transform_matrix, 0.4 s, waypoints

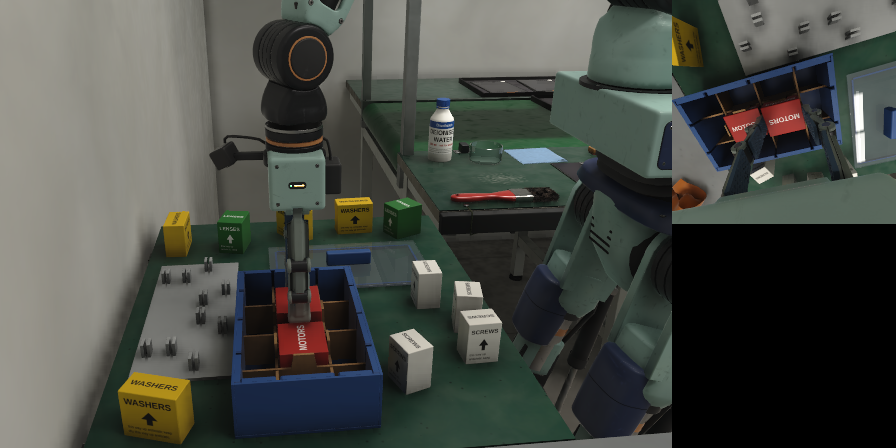R 503 139 842, 0 0 -100, 1 -100 1, 62. Camera 530 823 1217, -10 -92 -39, -99 11 0
matrix: 1.000 0.007 0.003 0.503 0.007 -1.000 -0.005 0.139 0.003 0.005 -1.000 0.842; gripper: 0.062

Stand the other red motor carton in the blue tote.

matrix: 1.000 0.007 0.002 0.503 0.007 -1.000 -0.005 0.139 0.002 0.005 -1.000 0.842; gripper: 0.077
